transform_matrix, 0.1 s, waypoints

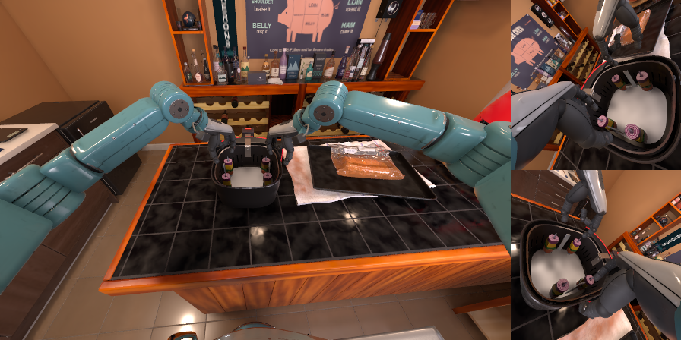R 532 -121 293, 1 0 -100, 82 58 0, 33, tips 15 13 124, 15 80 126, 6 43 75. L 557 49 293, 0 0 -100, -73 68 0, 33, tips 15 -13 124, 16 -80 125, 7 -43 74. Base. Head -6 43. Camera 116 -8 628, 73 -7 -68, -10 -100 0
right matrix: -0.578 0.816 0.005 0.532 0.816 0.578 0.001 -0.121 -0.002 0.005 -1.000 0.293; gripper: 0.033; thumb: 0.015 0.013 0.124; index: 0.015 0.080 0.126; middle: 0.006 0.043 0.075
left matrix: -0.682 -0.731 -0.001 0.557 -0.731 0.682 0.000 0.049 0.000 0.001 -1.000 0.293; gripper: 0.033; thumb: 0.015 -0.013 0.124; index: 0.016 -0.080 0.125; middle: 0.007 -0.043 0.074
base: 0.000 0.000 0.000
head: -0.097 0.750

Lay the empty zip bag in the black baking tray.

right matrix: -0.375 0.927 0.005 0.529 0.927 0.375 0.000 -0.128 -0.002 0.005 -1.000 0.293; thumb: 0.015 0.014 0.124; middle: 0.006 0.044 0.073
left matrix: -0.498 -0.867 -0.001 0.558 -0.867 0.498 0.000 0.048 0.001 0.001 -1.000 0.293; middle: 0.006 -0.044 0.073
head: -0.086 0.748
